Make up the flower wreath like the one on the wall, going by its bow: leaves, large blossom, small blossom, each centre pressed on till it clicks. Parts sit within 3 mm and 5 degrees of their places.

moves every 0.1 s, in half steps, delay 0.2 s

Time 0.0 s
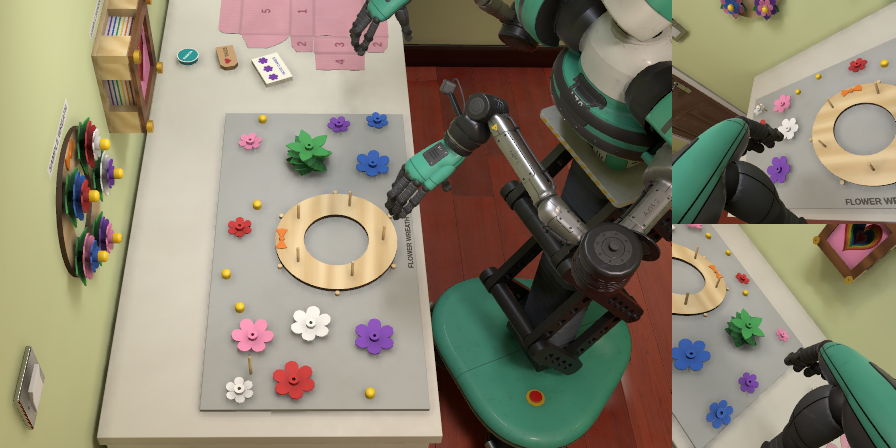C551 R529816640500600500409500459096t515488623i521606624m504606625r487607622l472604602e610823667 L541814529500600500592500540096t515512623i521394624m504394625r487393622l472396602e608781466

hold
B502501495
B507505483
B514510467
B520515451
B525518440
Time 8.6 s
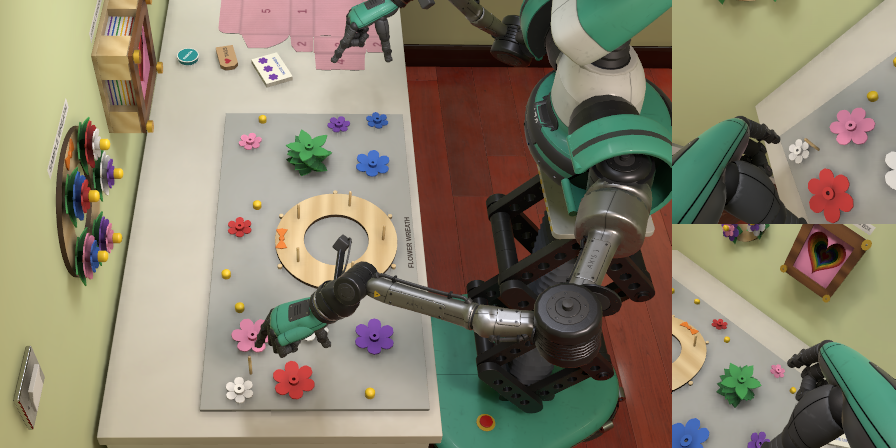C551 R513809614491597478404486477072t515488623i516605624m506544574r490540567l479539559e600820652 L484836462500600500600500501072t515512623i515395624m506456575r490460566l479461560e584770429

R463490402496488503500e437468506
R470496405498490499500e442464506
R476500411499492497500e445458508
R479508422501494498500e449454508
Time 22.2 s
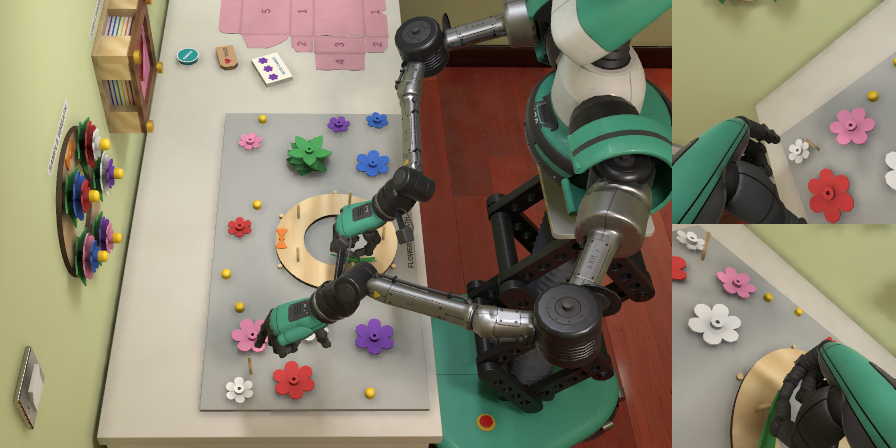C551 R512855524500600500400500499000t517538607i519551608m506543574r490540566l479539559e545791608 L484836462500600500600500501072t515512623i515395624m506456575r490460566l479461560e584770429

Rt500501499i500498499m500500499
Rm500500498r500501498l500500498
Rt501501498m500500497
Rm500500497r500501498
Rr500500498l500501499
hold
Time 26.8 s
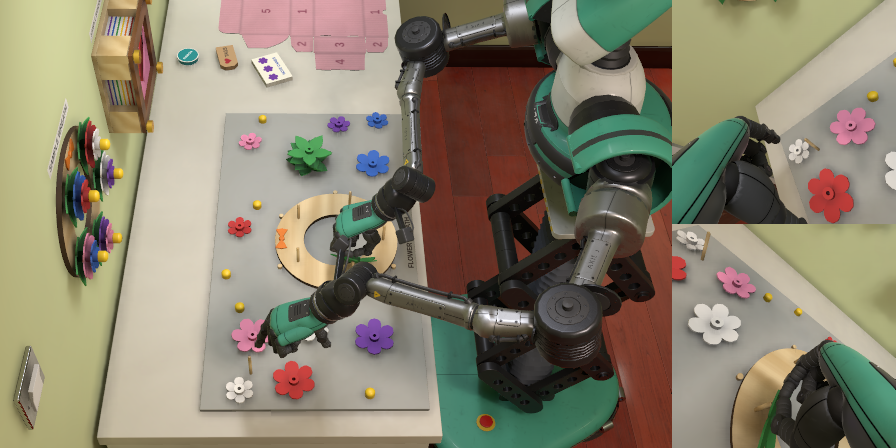C551 R512855524500600500400500499000t518539606i519551608m507544570r490541562l479540556e545791609 L484836462500600500600500501072t515512623i515395624m506456575r490460566l479461560e584770429

R510460556t499487500i498516500m500499503r500499503
R510462560t499488501i498514500m500500502r500500502l500500502
R511470559m500500502r500500502
R508482548t500497500
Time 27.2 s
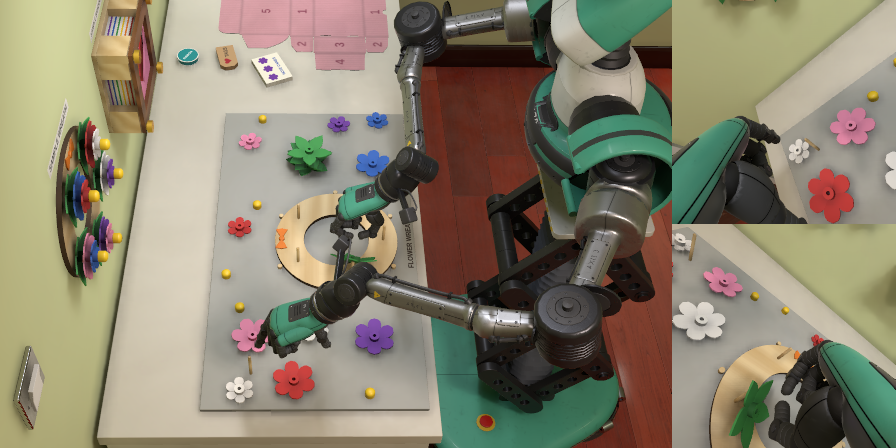C551 R513847533500600500400500499009t517530606i518563608m507543573r491540565l479540558e545786620 L484836462500600500600500501072t515512623i515395624m506456575r490460566l479461560e584770429

R505494532l500499501e506488531
R503500515
hold
hold
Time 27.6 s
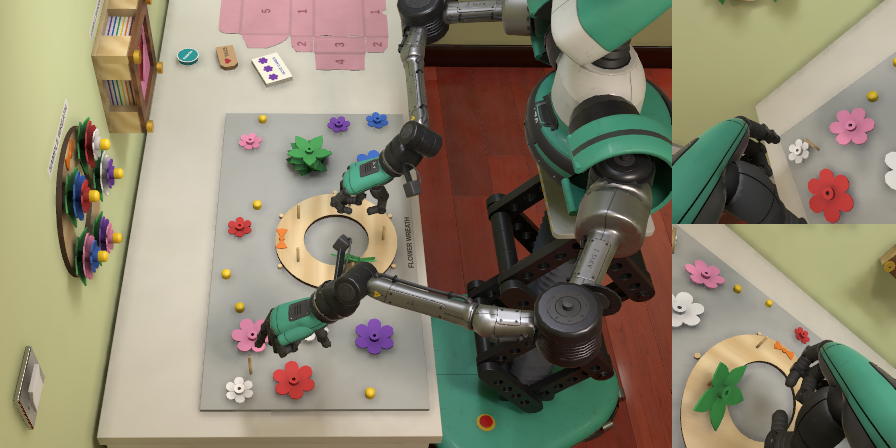C551 R515844542500600500400500499016t517525607i517568607m507543574r491540566l479539559e546784628 L484836462500600500600500501072t515512623i515395624m506456575r490460566l479461560e584770429

hold
hold
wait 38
R493502517500498500500
R485504535500496500500
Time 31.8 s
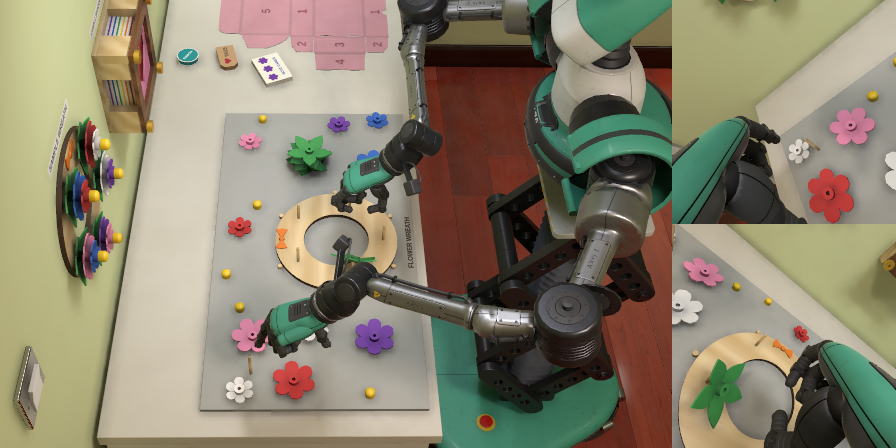C551 R515844542500600500400500499016t517525606i517568607m507543574r491540566l479539560e546784628 L484836462500600500600500501072t515512623i515395624m506456575r490460566l479461560e584770429

R477508554500494500500
R473510565500490500500
R467512575499486502500e532484570
R463512582499486502500e536482571
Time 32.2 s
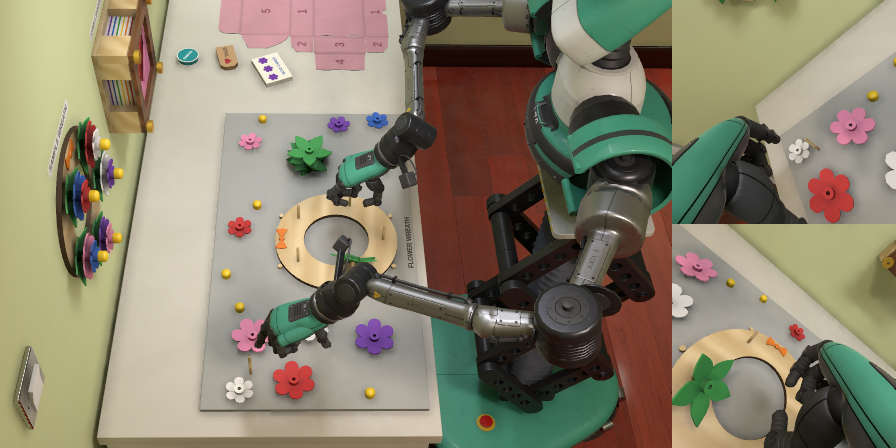C551 R512845551500600500400500496016t517525606i517568607m507543574r491540566l479539560e550783638 L484836462500600500600500501072t515512623i515395624m506456575r490460566l479461560e584770429

R461512586500486500500e540482568
R461514586500486500500e543484563
R461514586500484500500
R462516584502484501500
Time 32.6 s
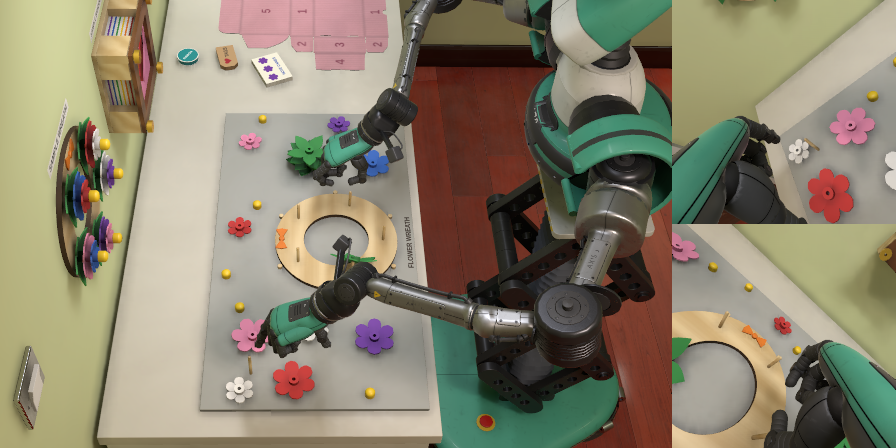C551 R504848568500600500401500485016t517525606i517568607m507543574r491540566l479539560e559780652 L484836462500600500600500501072t515512623i515395624m506456575r490460566l479461560e584770429

R462516584502486501500
R463516582500486500500
R467516575500488500500
R472516562499490502500e518488517
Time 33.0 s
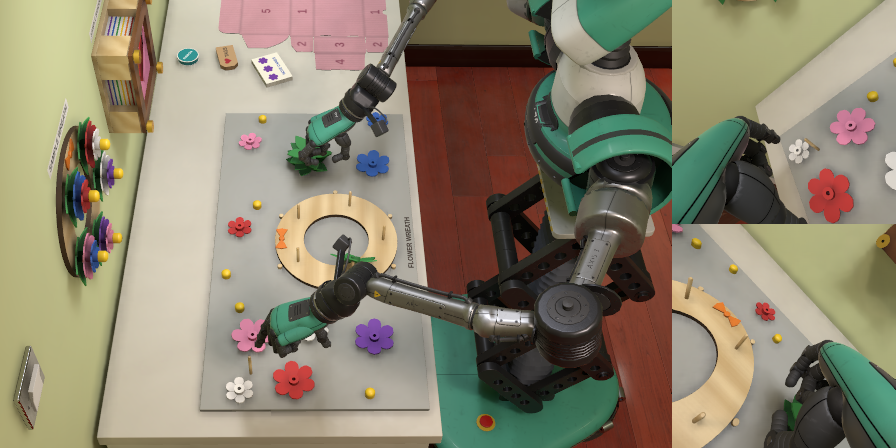C551 R496852586500600501403500474016t517525606i517568607m507543574r491540566l479539560e567777661 L484836462500600500600500501072t515512623i515395624m506456575r490460566l479461560e584770429

R479514546499492502500
R485510531500494500500
R494508515
hold
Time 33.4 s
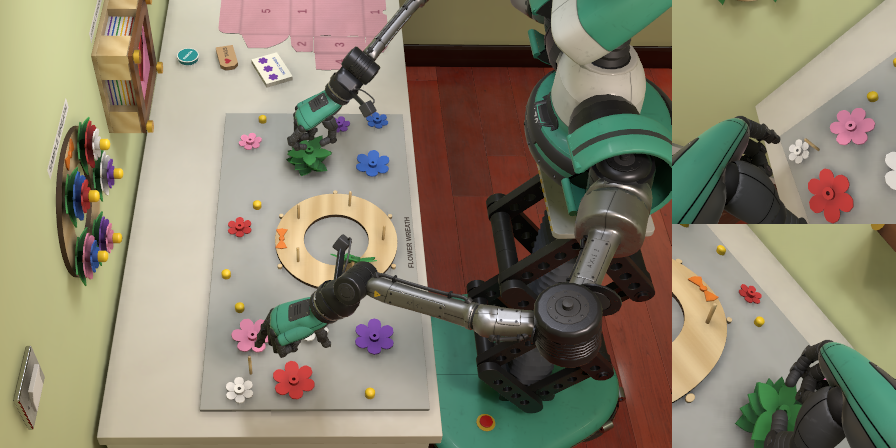C551 R491855599500600500406500467016t517525606i517568607m507543574r491540566l479539560e570776663 L484836462500600500600500501072t515512623i515395624m506456575r490460566l479461560e584770429

hold
hold
hold
hold
hold
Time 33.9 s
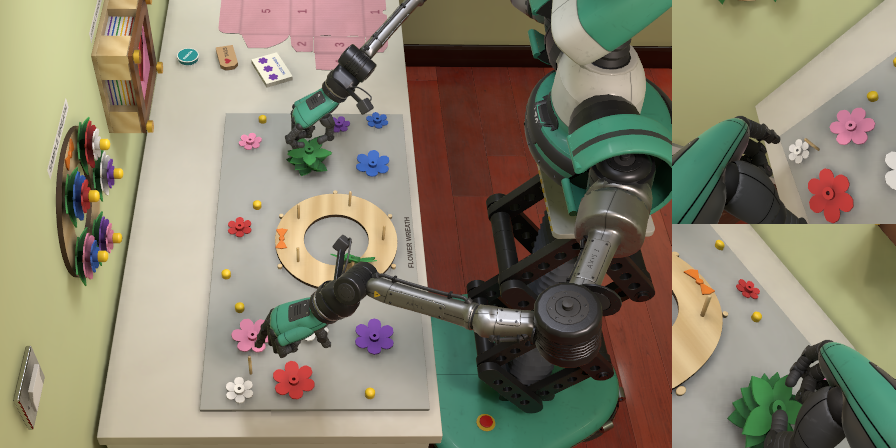C551 R490856600500600500406500467016t517525606i517568607m507543574r491540566l479539560e570776663 L484836462500600500600500501072t515512623i515395624m506456575r490460566l479461560e584770429

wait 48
R498502512500502500500
R493508526500504500500
R489524533500508500500
R488538534500510500500
R491538525500510500500
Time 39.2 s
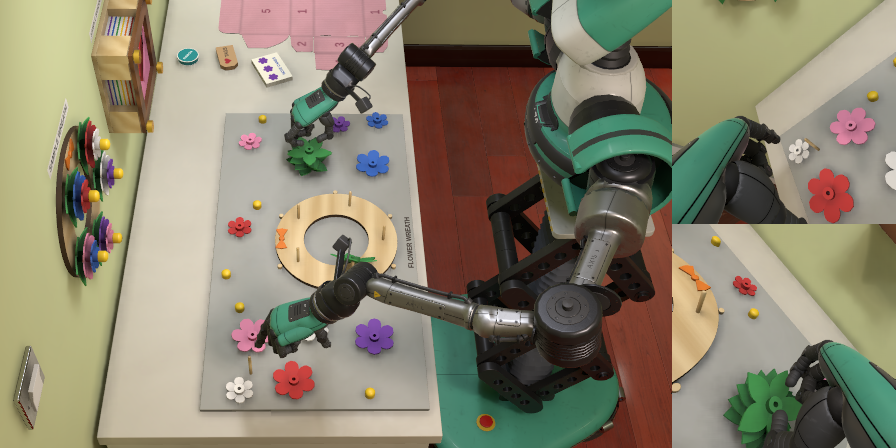C551 R489857603500600500405500469016t517525606i517568607m507543574r491540566l479539560e571777664 L484836462500600500600500501072t515512623i515395624m506456575r490460566l479461560e584770429

R494530515500508500500
R497516505
hold
hold
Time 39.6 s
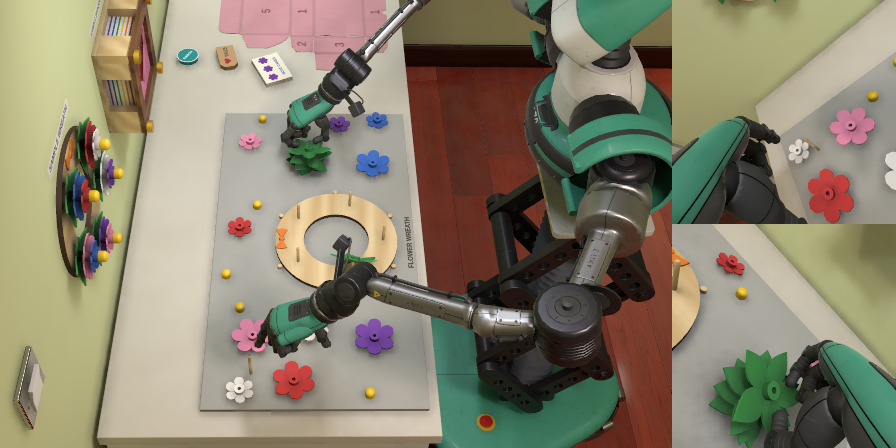C551 R488865608500600500403501475016t517525606i517568607m507543574r491540566l479539560e570779663 L484836462500600500600500501072t515512623i515395624m506456575r490460566l479461560e584770429

R502500501
hold
hold
hold
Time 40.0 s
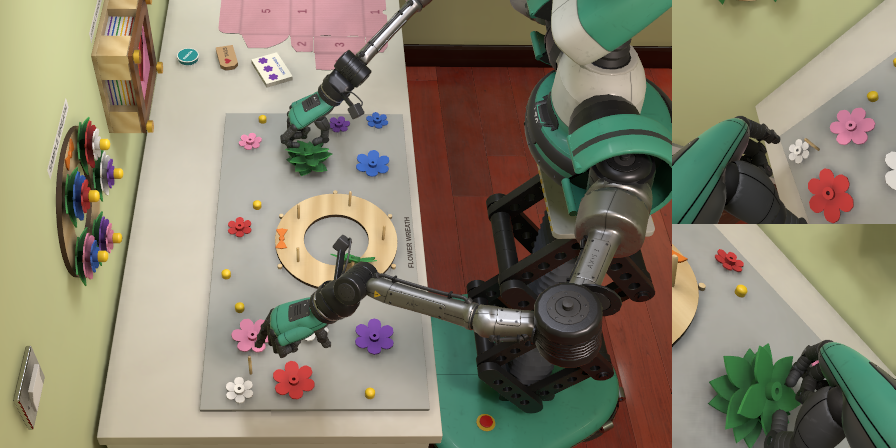C551 R488865608500600500403500475016t517525606i517568607m507543574r491540566l479539560e570779663 L484836462500600500600500501072t515512623i515395624m506456575r490460566l479461560e584770429

hold
hold
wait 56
R500480500
R502460497499502502500
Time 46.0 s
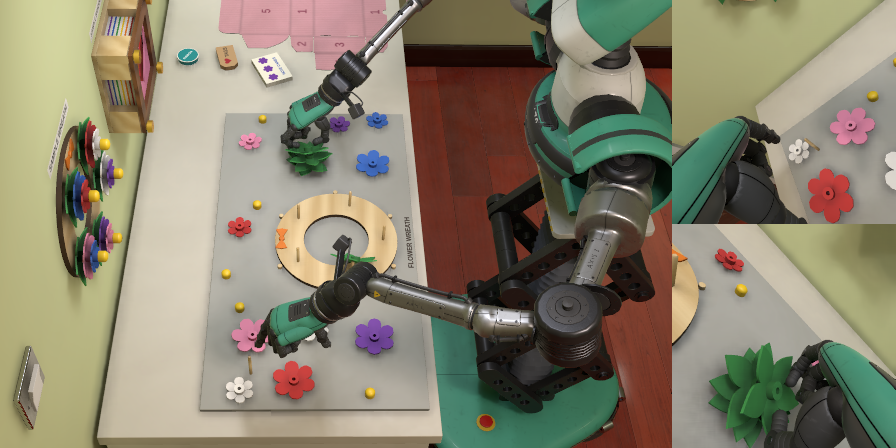C551 R488865608500600500403500475016t517525606i517568607m507543574r491540566l479539560e570779663 L484836462500600500600500501072t515512623i515395624m506456575r490460566l479461560e584770429

R506456481499508502500
R514466462500516500500
R518482451501522498500
R518500451501524498500e475508479
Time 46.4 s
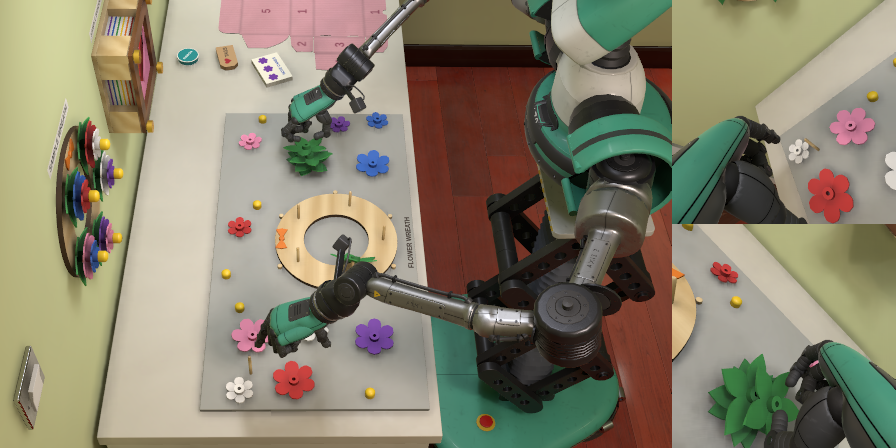C551 R489857604499600500402499481016t517525606i517568607m507543574r491540566l479539560e571778664 L484836462500600500600500501072t515512623i515395624m506456575r490460566l479461560e584770429

R513510461500520500500
R507512474499514502500
R504510489500508500500
R502504497
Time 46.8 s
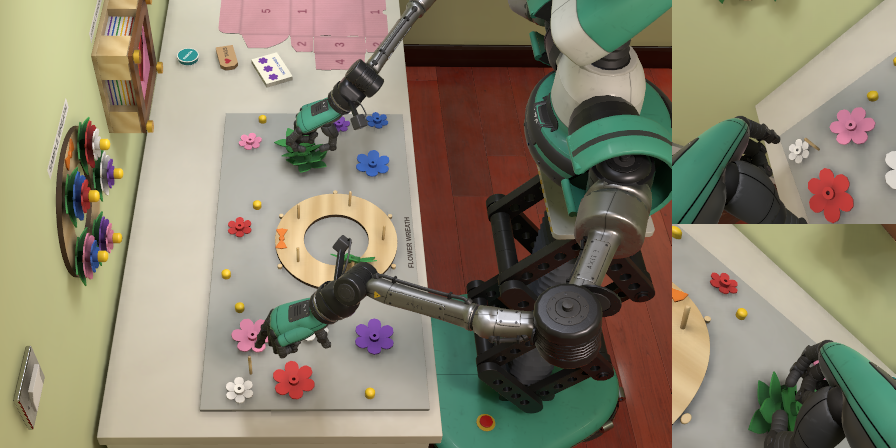C551 R492858596500600500400500495016t517525606i517568607m507543574r491540566l479539560e567780660 L483836462500600500600500501072t515512623i515395624m506456575r490460566l479461560e584770429

hold
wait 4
R502502501
hold
R500500500
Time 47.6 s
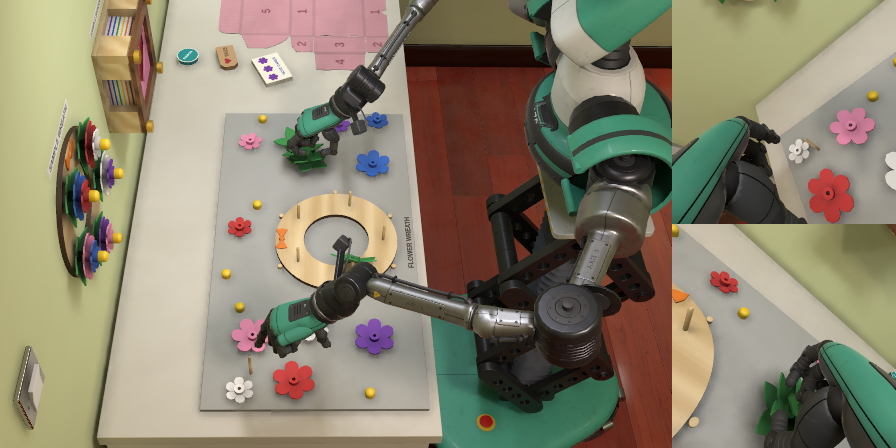C551 R492859595500600500400500496016t517525606i517568607m507543574r491540566l479539560e566781659 L484836462500600500600500501072t515512623i515395624m506456575r490460566l479461560e584770429

hold
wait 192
R502486501
R503470499
R501454494
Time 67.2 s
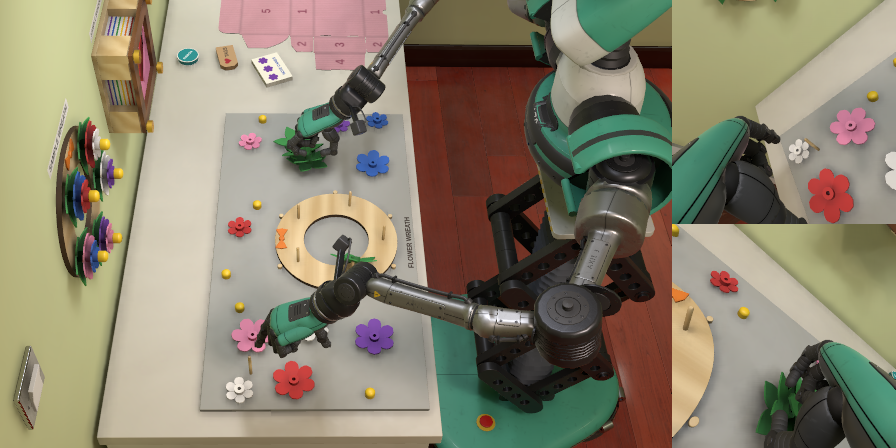C551 R492859595500600500400500496016t517525606i517568607m507543574r491540566l479539560e567780660 L484836462500600500600500501072t515512623i515395624m506456575r490460566l479461560e584770429

R503444486497500501500
R513452461488500500500
R523464439478502502500e497494498
R530480423469502501500
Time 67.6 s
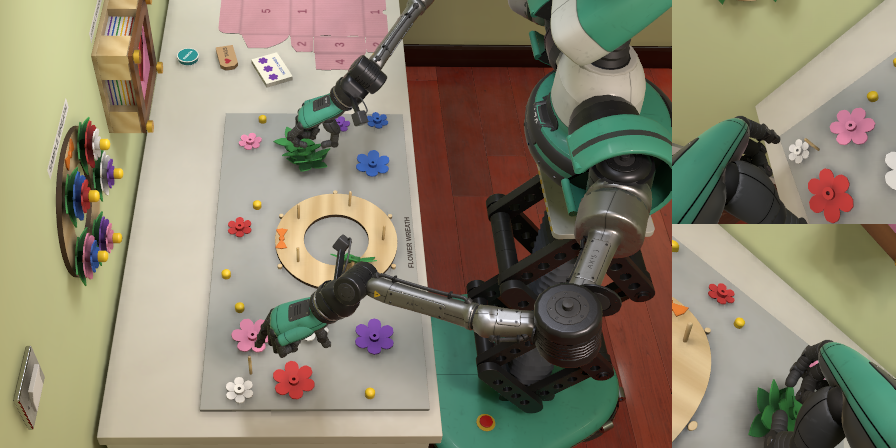C551 R493849593499600498400499497016t517525606i517568607m507543574r491540566l479539560e567778661 L484836462500600500600500501072t515512623i515395624m506456575r490460566l479461560e584770429

R532490419464500503500
R533498417462500502500
R532498419461502504500
R532500419460502503500
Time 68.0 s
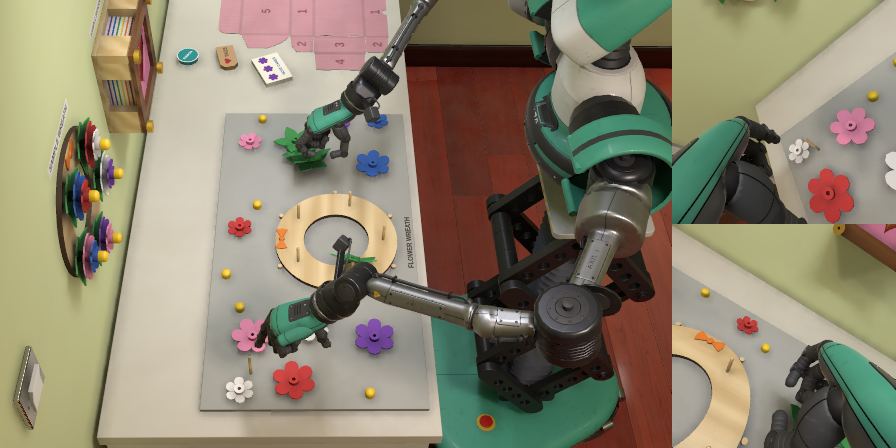C551 R499845575497597476400497498016t517525606i517568607m507543574r491540566l479539560e567781660 L484836462500600500600500501072t515512623i515395624m506456575r490460566l479461560e584770429

R531504421460502503500e501536487
R530508423462502502500
R529510424462500502500
R528512426461502504500
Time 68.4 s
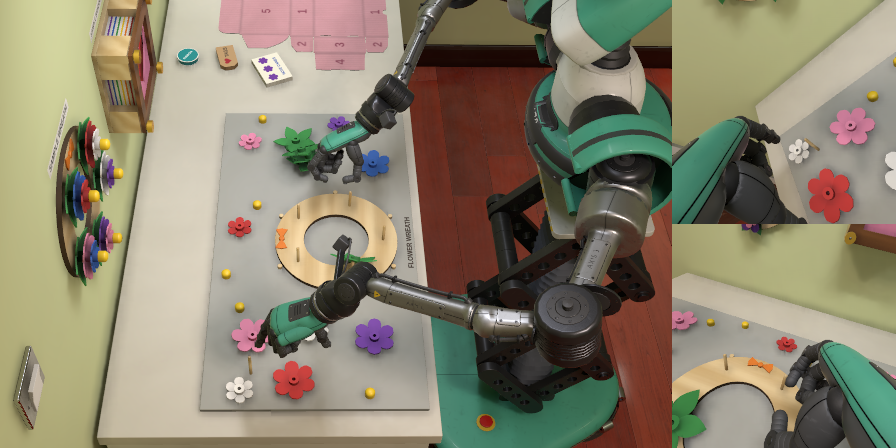C551 R505845557495586449400495501016t517525606i517568607m507543574r491540566l479539560e567789657 L484836462500600500600500501072t515512623i515395624m506456575r490460566l479461560e584770429

R527514428462502502500
R526528432469502503500
R523544442476502502500e519566462
R514556462486502501500e518552469
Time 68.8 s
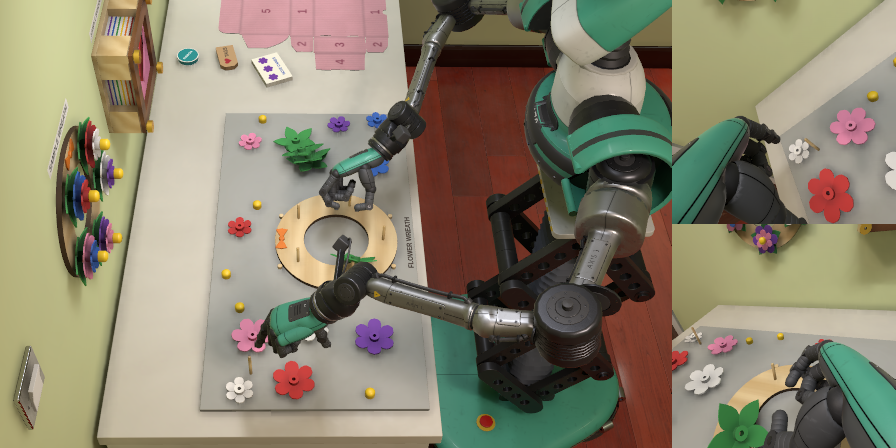C551 R511847540494569428400494503016t517525606i517568607m507543574r491540566l479539560e570803650 L484836462500600500600500501072t515512623i515395624m506456575r490460566l479461560e584770429

R506558481
R503550495
R500536500
R499518502
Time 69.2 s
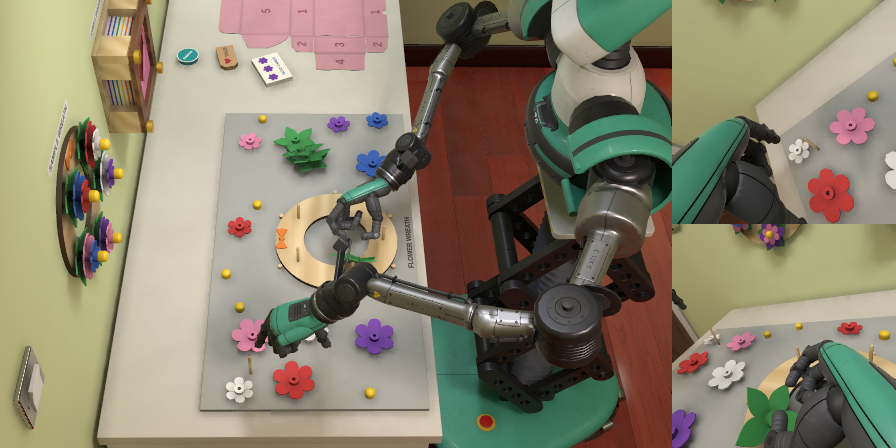C551 R514859532493563422400493504016t517525606i517568607m507543574r491540566l479539560e573812645 L484836462500600500600500501072t515512623i515395624m506456575r490460566l479461560e584770429

hold
R500500500
hold
hold
hold
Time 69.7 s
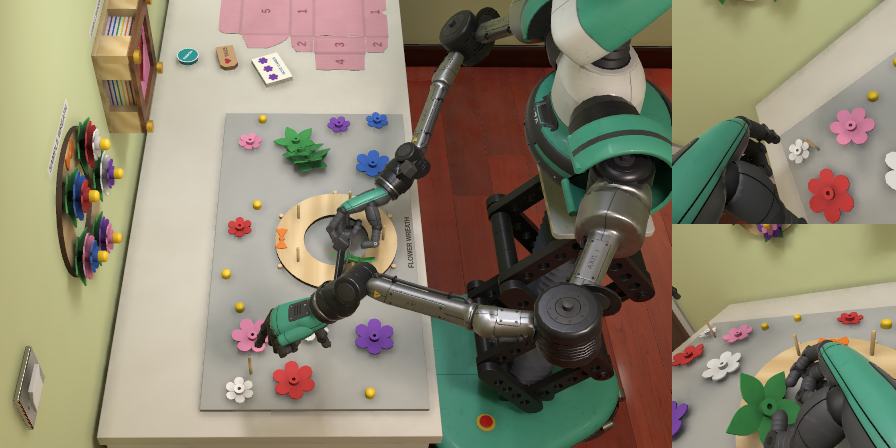C551 R514862532492563423400493504016t517525606i517568607m507543574r491540566l479539560e574814644 L484836462500600500600500501072t515512623i515395624m506456575r490460566l479461560e584770429

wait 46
R503500495504500500500
R506500490512500500500
R508500486513500501500
R507500488511500501500
R504500493506500501500
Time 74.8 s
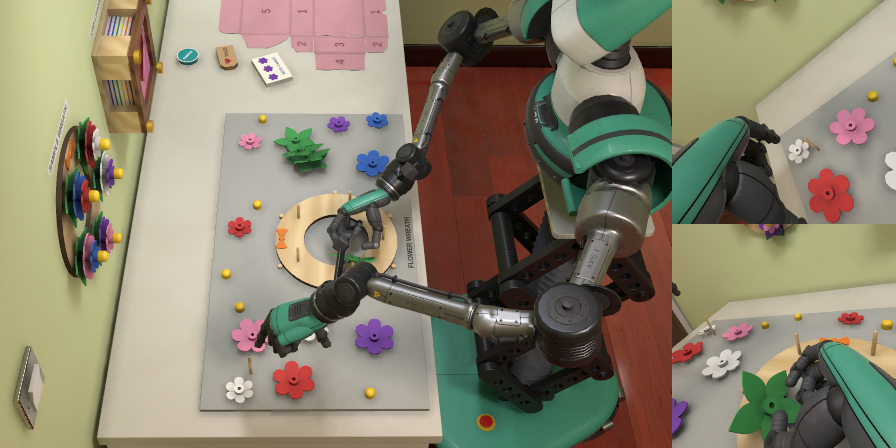C551 R514862531492567426400493504016t517525606i517568607m507543574r491540566l479539560e572813642 L484836462500600500600500501072t515512623i515395624m506456575r490460566l479461560e584770429

hold
hold
hold
hold
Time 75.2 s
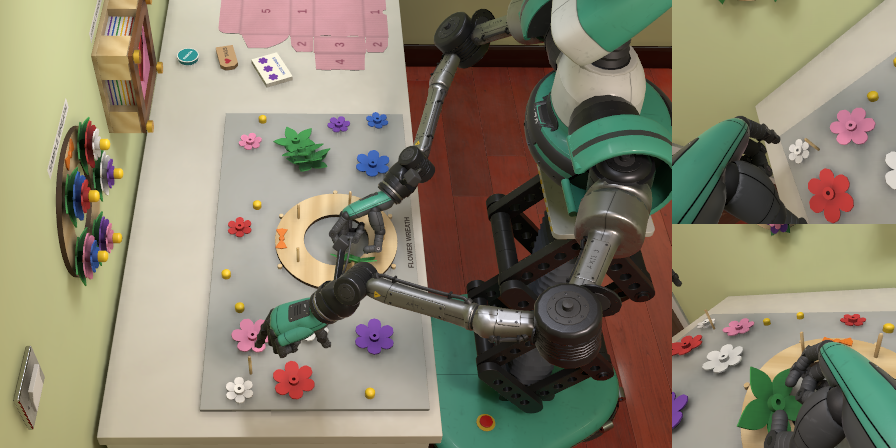C551 R515863530492569429400492504016t517525606i517568607m507543574r491540566l479539560e571813641 L484836462500600500600500501072t515512623i515395624m506456575r490460566l479461560e584770429

R498498499
hold
hold
hold
hold
R500498500
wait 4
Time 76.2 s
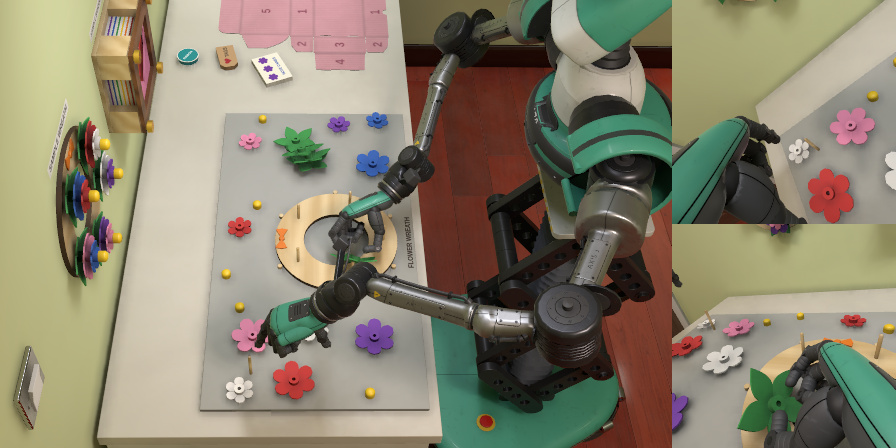C551 R515862530492569428400492504016t517525606i517568607m507543574r491540566l479539560e571813641 L484836462500600500600500501072t515512623i515395624m506456575r490460566l479461560e584770429

R499508493t500502500i500499500
R497516485t500505500i500496501
R499514486
R500508491498502499500i500495500
Ri501495500
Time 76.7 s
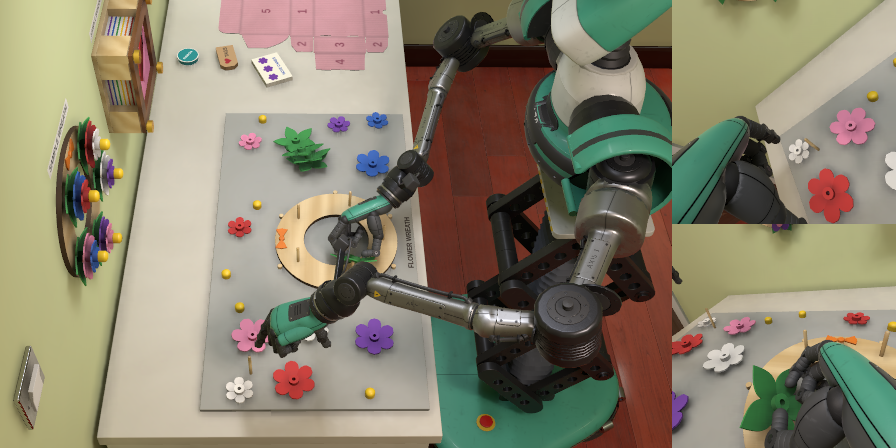C551 R514865527492569428400492504011t517529607i517566608m507543574r491540566l479539560e571815639 L484836462500600500600500501072t515512623i515395624m506456575r490460566l479461560e584770429

R500502500500500500500t500496500i501495500
Rt500496500i501495500
Rt500500499i500499499
Rm500500499r500500498l500501498
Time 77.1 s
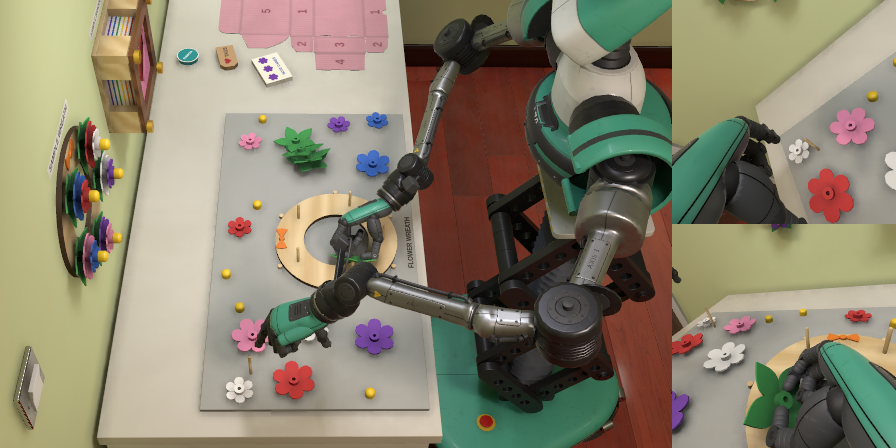C551 R514865527492569428400492504010t517527606i518560608m507543574r491540566l479539560e571815638 L484836462500600500600500501072t515512623i515395624m506456575r490460566l479461560e584770429

Ri500500499m500500498
Rm500500497r499500497l501501498
Rt500501500l501500498
hold
Rm500500499l500500499
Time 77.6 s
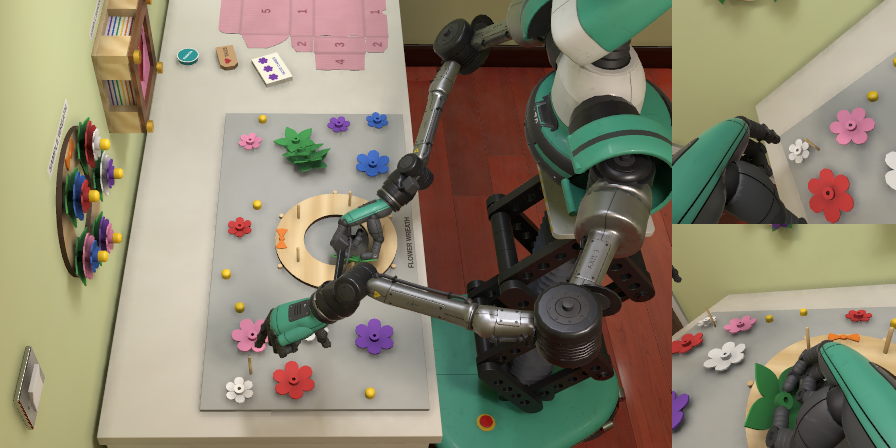C551 R514865527492569428400492504008t517529606i518560607m507543571r490540563l479540557e571815638 L484836462500600500600500501072t515512623i515395624m506456575r490460566l479461560e584770429

hold
R500498500
R501492503
R502484505
R502474505e490484510
R501464503
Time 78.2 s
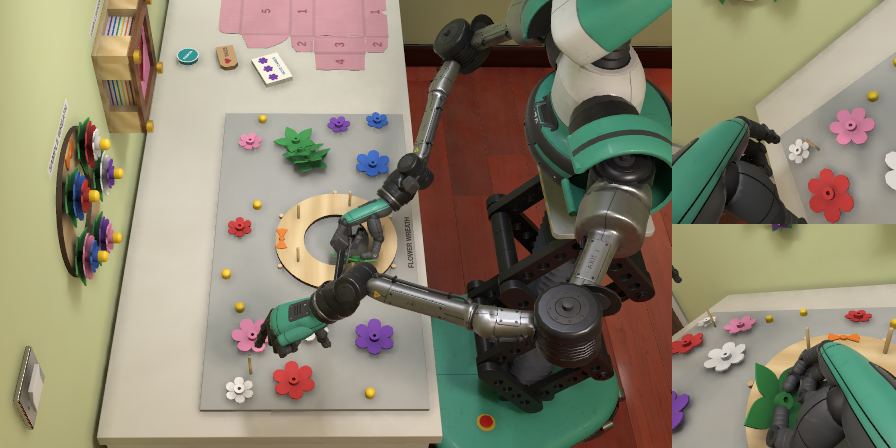C551 R514864527492569428400492504008t517530606i518560607m507543570r490540563l479540557e571815639 L484836462500600500600500501072t515512623i515395624m506456575r490460566l479461560e584770429

R501456503
R500456500503500499500
R499470497510498499500
R498484495517498498500
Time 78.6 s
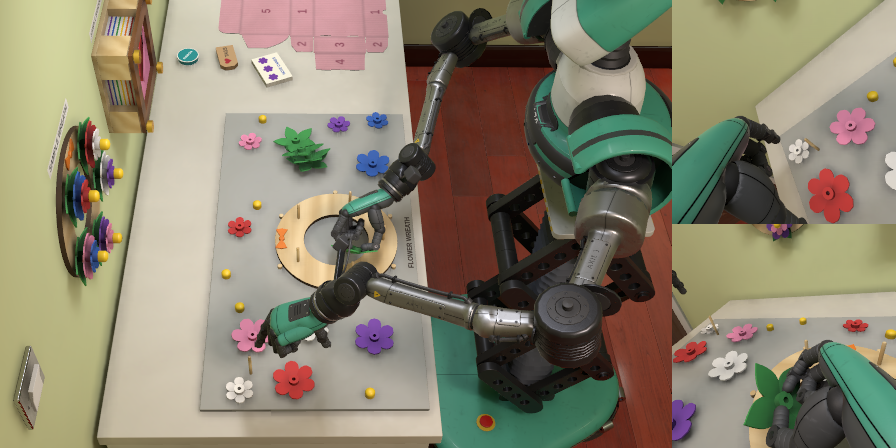C551 R514856528491569428400492504008t517530606i518560607m507543570r490540563l479540557e568811641 L484836462500600500600500501072t515512623i515395624m506456575r490460566l479461560e584770429

R499490493520500497500
R499492493522500498500
R499492493522498498500e469478478
R498492495522498498500e470476476
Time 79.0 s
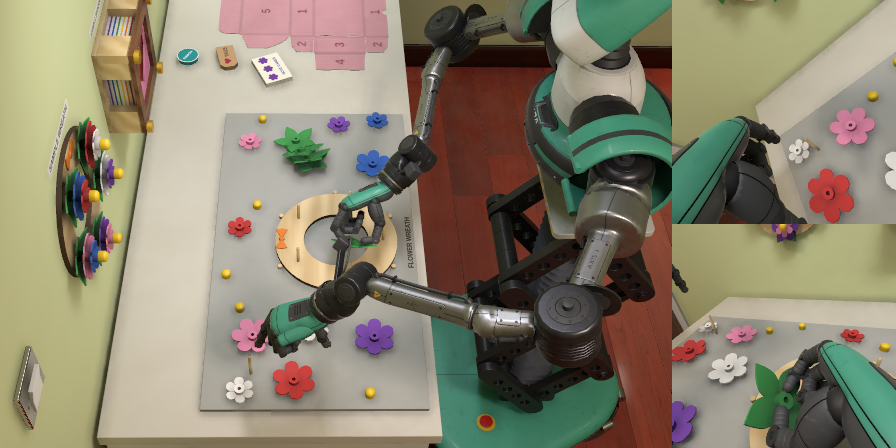C551 R514853527493577437400493503007t517530606i518560607m507543570r490540563l479540557e563807638 L484836462500600500600500501072t515512623i515395624m506456575r490460566l479461560e584770429

R499492493522498498500
R499492493523500497500
R499494493523500497500
R498494492522498498500
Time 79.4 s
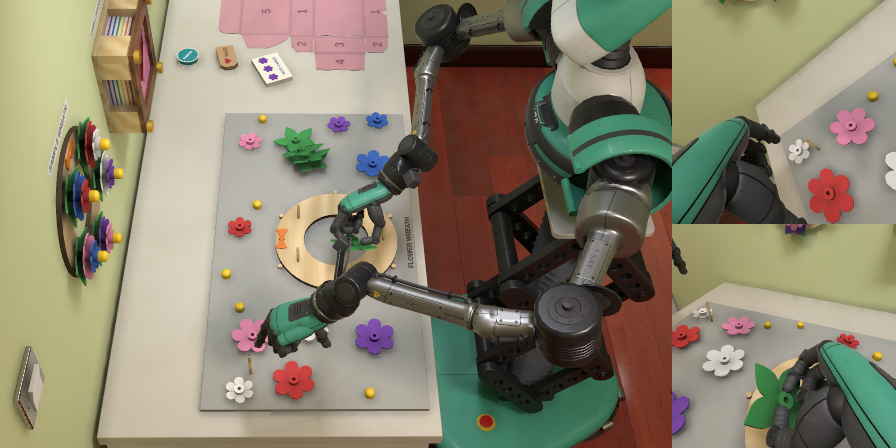C551 R514852527494587450400494501007t517530606i518560607m507543570r490540563l479540557e557803633 L484836462500600500600500501072t515512623i515395624m506456575r490460566l479461560e584770429

R498494492522498498500
R498494492522498498500
R498496492522498498500
R498496492522498498500
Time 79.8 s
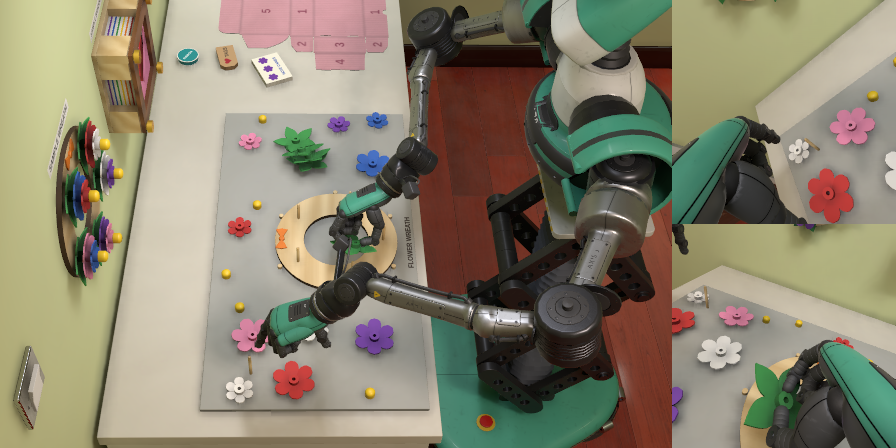C551 R513851526496594465400496499007t517530606i518560607m507543570r490540563l479540557e553800626 L484836462500600500600500501072t515512623i515395624m506456575r490460566l479461560e584770429

R498494492522500498500e479480463
R498494492522500498500
R499496490523498497500
R499498490523498497500
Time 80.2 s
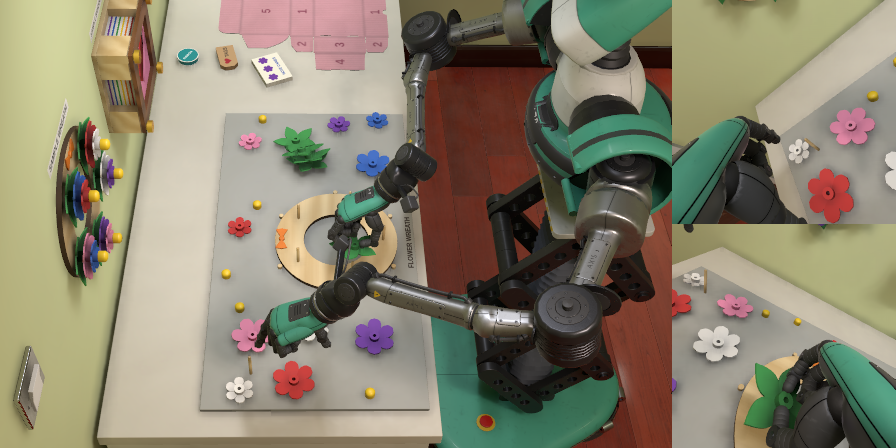C551 R512850525497598480400497498007t517530606i518560607m507543570r490540563l479540557e549797619 L484836462500600500600500501072t515512623i515395624m506456575r490460566l479461560e584770429

R498496492522498498500
R498500492520498497500t500501500
R498522495
R499540497504500500500
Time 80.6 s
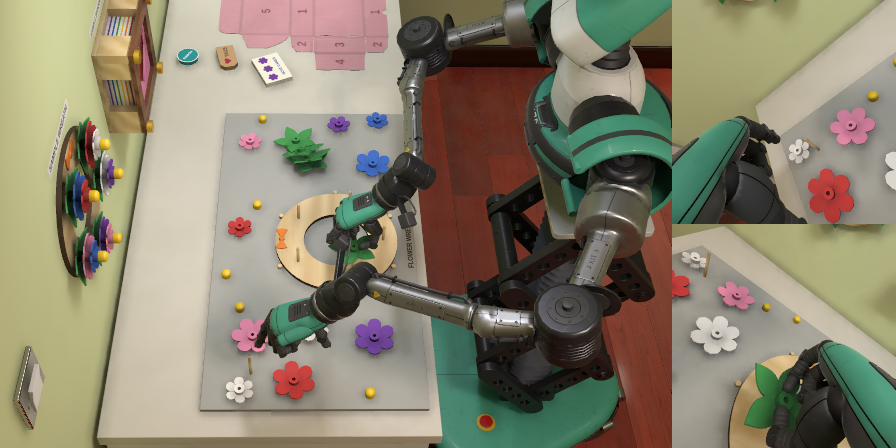C551 R512850523500600496400499496007t517530606i518560607m507543570r490540563l479540557e546794610 L484836462500600500600500501072t515512623i515395624m506456575r490460566l479461560e584770429

R500532500i500498500
R502512501
hold
hold
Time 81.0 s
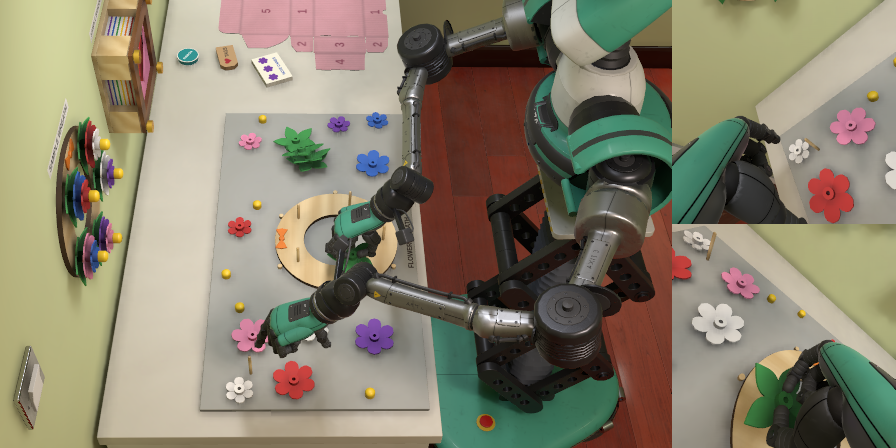C551 R511856523500600501400500496007t517530606i518560608m507543570r490540563l479540557e547796608 L484836462500600500600500501072t515512623i515395624m506456575r490460566l479461560e584770429

hold
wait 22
R499500497500498500500t500502500i501497499
R499502497499496502500t500502499m500500499r500501499l500500499
R499504497i501496498m500500498r500501498
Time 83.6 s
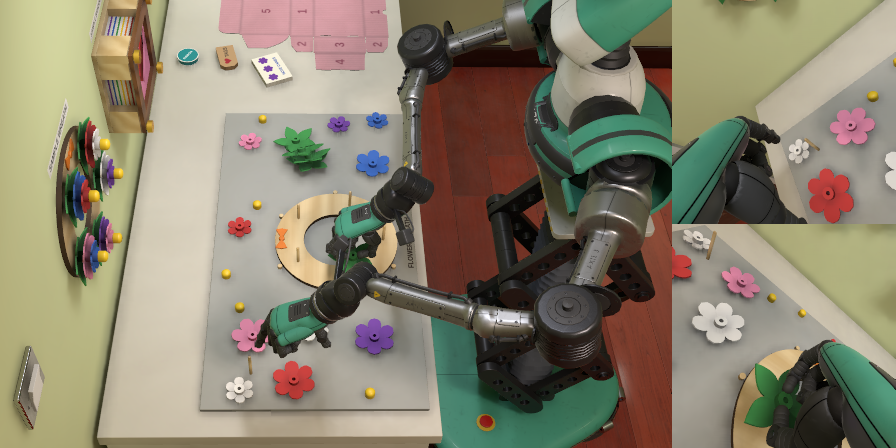C551 R511856523500600500400500496007t517530606i518560608m507543570r490540563l479540557e547796609 L484836462500600500600500501072t515512623i515395624m506456575r490460566l479461560e584770429

R500506500t499502499l500500498
R500506500i500496498m500501498r500501498
R500508500i500497499
R500510500t500501499
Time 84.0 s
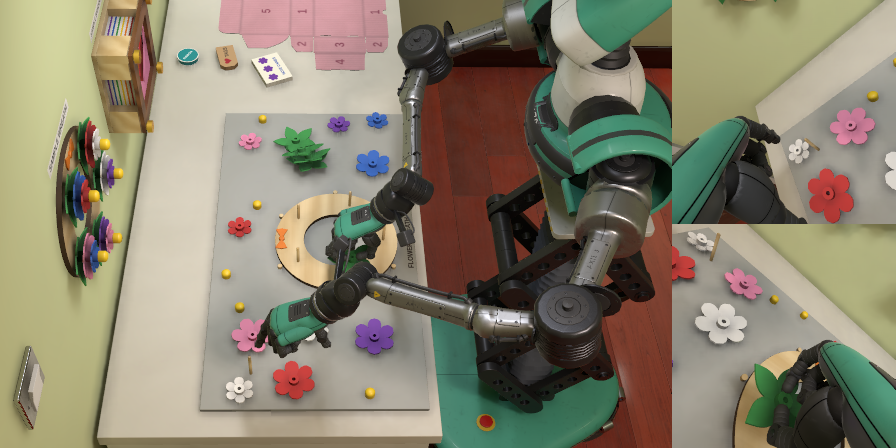C551 R511857523499600500400499494006t517531606i519560608m507543569r490541561l478540555e547797609 L484836462500600500600500501072t515512623i515395624m506456575r490460566l479461560e584770429

R500510500
hold
hold
hold
